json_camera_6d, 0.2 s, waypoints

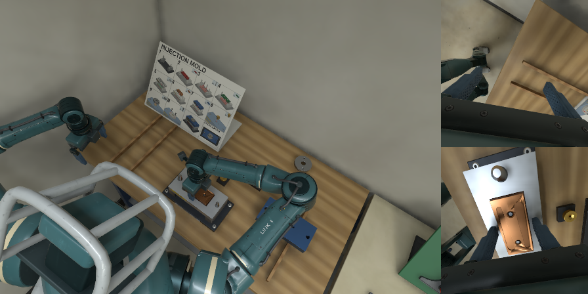R -81 154 1017, -7 53 85, 58 -67 46, 62. L -446 2 995, -7 52 85, 37 -78 51, 110. Base. Camera 1042, 7 -52 -85
{"right": {"position": [-0.081, 0.154, 1.017], "rotation": [-0.810, -0.525, 0.261, 0.582, -0.667, 0.465], "gripper": 0.062}, "left": {"position": [-0.446, 0.002, 0.995], "rotation": [-0.927, -0.352, 0.133, 0.369, -0.779, 0.507], "gripper": 0.110}, "base": [0.000, 0.000, 0.000]}

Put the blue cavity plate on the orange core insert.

{"right": {"position": [-0.076, 0.149, 1.003], "rotation": [-0.811, -0.525, 0.259, 0.581, -0.667, 0.467], "gripper": 0.062}, "left": {"position": [-0.446, 0.002, 0.995], "rotation": [-0.927, -0.352, 0.133, 0.369, -0.779, 0.507], "gripper": 0.110}, "base": [0.000, 0.000, 0.000]}
